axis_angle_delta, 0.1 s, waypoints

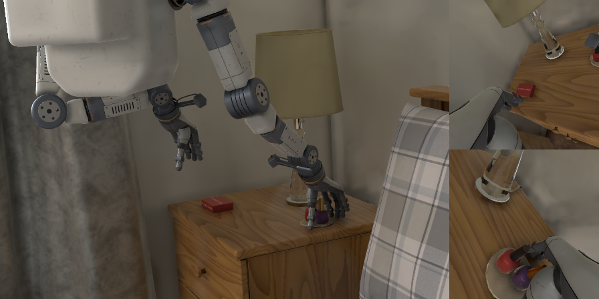R 403 -331 15, 0 1 -100, 96 -27 0, 96, tips 15 -12 123, 21 106 124, 4 106 125, -13 107 122, -28 104 102. L 265 -23 198, 0 0 -100, -100 0 0, 96, tips 15 12 123, 21 -106 124, 4 -106 125, -13 -107 122, -28 -104 102. Camera -1436 -845 595, 90 38 -19, 38 -92 -7

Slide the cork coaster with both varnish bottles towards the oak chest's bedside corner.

right position: 0.0 0.0 -0.3; rotation: -0.07 0.31 0.95 0.7; thumb: 0.0 0.0 0.0
left position: 0.0 0.0 0.1
